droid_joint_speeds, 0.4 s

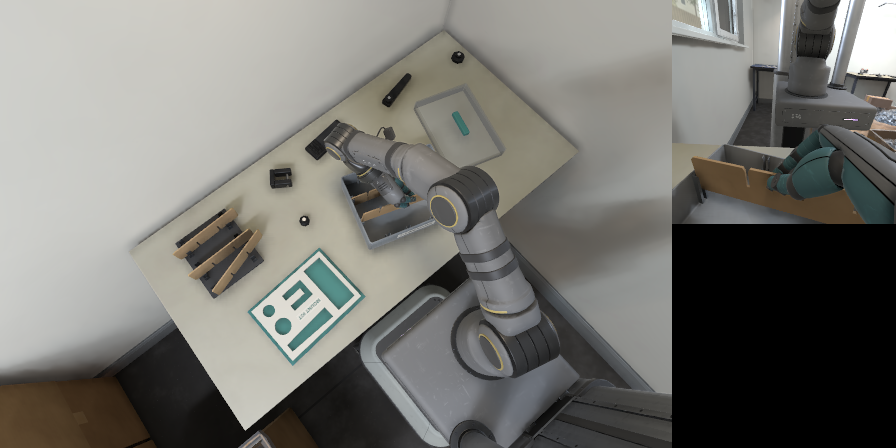R joints 14 56 19 74 154 -109 45, 402 -96 94, -29 -58 -76, -92 38 6, 0, tips 13 35 105, 13 46 106, 6 38 54. Torso joints 537. Base. Camera 218 245 992, 26 -17 -95, -62 -78 -3

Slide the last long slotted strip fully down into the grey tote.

[-0.01, 0.06, -0.01, -0.01, -0.01, 0.05, 0.01, 1.00, 0.000, 0.000, 0.000, 0.000, 0.000, 0.000, 0.000, 0.000, 0.000, 0.000, 0.000, 0.000, 0.000]
